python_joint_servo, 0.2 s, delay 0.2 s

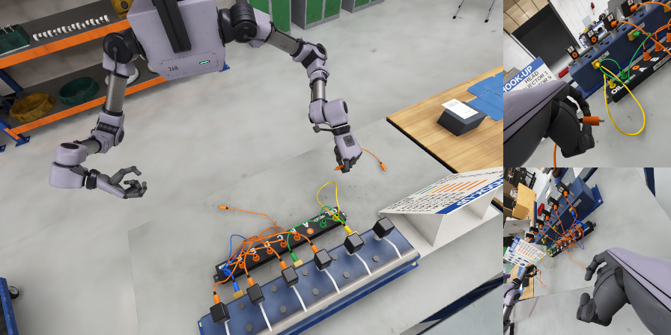R joints 20 31 108 92 -100 69, 455 -200 273, -48 86 -18, 67 23 -71, 12, tips 16 27 108, 23 65 109, 5 43 74, -11 40 66, -27 38 59. L joints -20 54 109 24 -41 40, 456 499 115, 18 -1 -98, -97 -18 -17, 3, tips 14 -33 108, 22 -56 110, 5 -45 62, -12 -43 55, -28 -40 50. Torso joints 500. Base. Camera 976 189 893, -61 -3 -79, 12 98 -13
right.servo_j([0.351, 0.548, 1.877, 1.599, -1.751, 1.203])
right.gripper.move(0.012)
right.move_thumb(0.016, 0.027, 0.108)
right.move_index(0.023, 0.065, 0.109)
right.move_middle(0.005, 0.043, 0.074)
right.move_ring(-0.011, 0.040, 0.066)
right.move_little(-0.027, 0.038, 0.059)
left.servo_j([-0.342, 0.945, 1.901, 0.421, -0.710, 0.697])
left.gripper.move(0.003)
left.move_thumb(0.014, -0.033, 0.108)
left.move_index(0.022, -0.056, 0.110)
left.move_middle(0.005, -0.045, 0.062)
left.move_ring(-0.012, -0.043, 0.055)
left.move_little(-0.028, -0.040, 0.050)
torso.move(0.500)
base.move(0.000, 0.000, 0.000)

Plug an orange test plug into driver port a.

right.move_thumb(0.015, 0.027, 0.108)
right.move_ring(-0.011, 0.040, 0.067)
right.move_little(-0.027, 0.038, 0.060)
left.servo_j([-0.241, 0.793, 1.959, 0.613, -0.609, -0.125])
left.gripper.move(0.000)
left.move_thumb(0.017, -0.048, 0.101)
left.move_index(0.021, -0.042, 0.101)
left.move_ring(-0.012, -0.042, 0.055)
left.move_little(-0.027, -0.040, 0.051)
